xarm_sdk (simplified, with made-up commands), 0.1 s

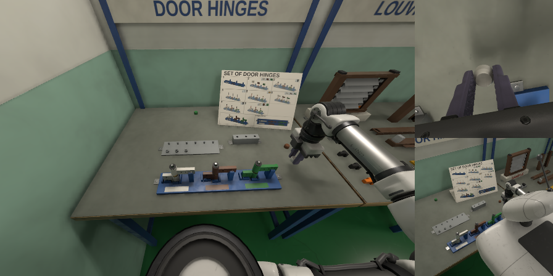R 590 -377 64, 1 -1 -100, -100 0 -1, 24. Base. Camera 252 -4 520, 72 -3 -69, -4 -100 0
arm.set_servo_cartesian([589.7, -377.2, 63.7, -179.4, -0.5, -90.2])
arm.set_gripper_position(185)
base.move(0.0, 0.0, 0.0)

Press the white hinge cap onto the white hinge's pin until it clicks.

arm.set_servo_cartesian([585.6, -330.4, 96.4, -179.5, -0.3, -90.1])
arm.set_gripper_position(104)
base.move(-0.1, -0.1, 0.0)
